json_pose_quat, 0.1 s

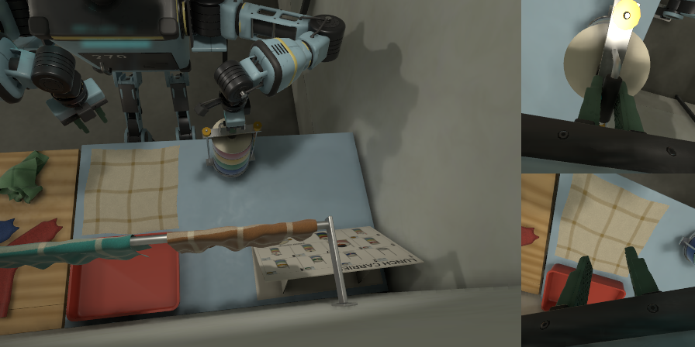R 373 -57 322, 0 1 -100, -56 83 1, 40. L 363 298 266, -1 0 -100, -100 -9 1, 15. Base. Camera 832 252 1106, -35 13 -93, 9 99 10
{"right": {"position": [0.373, -0.057, 0.322], "rotation": [0.002, -0.292, 0.956, 0.003], "gripper": 0.040}, "left": {"position": [0.363, 0.298, 0.266], "rotation": [0.002, 0.737, -0.676, -0.004], "gripper": 0.015}, "base": [0.000, 0.000, 0.000]}

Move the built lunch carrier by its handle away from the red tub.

{"left": {"position": [0.367, 0.307, 0.285], "rotation": [0.001, 0.737, -0.676, -0.001], "gripper": 0.000}}
